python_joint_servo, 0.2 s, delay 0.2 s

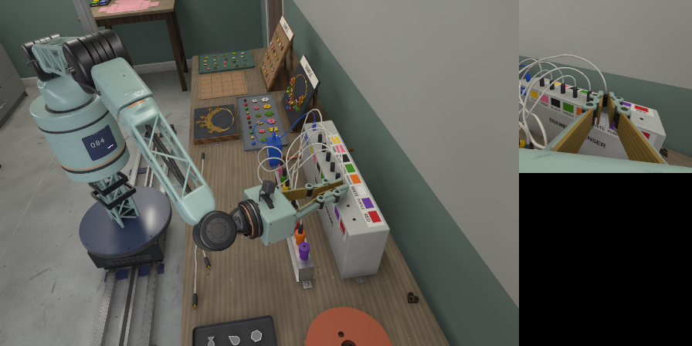R joints 10 71 60 94 75 49, 1159 141 217, 39 91 -12, 92 -39 0, 11. Torso joints 140. Camera 1434 -450 844, -51 55 -66, 77 63 -7
arm.servo_j([0.166, 1.247, 1.045, 1.637, 1.314, 0.855])
arm.gripper.move(0.011)
torso.move(0.140)

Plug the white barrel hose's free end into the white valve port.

arm.servo_j([0.162, 1.252, 1.046, 1.611, 1.280, 0.869])
arm.gripper.move(0.000)
torso.move(0.139)
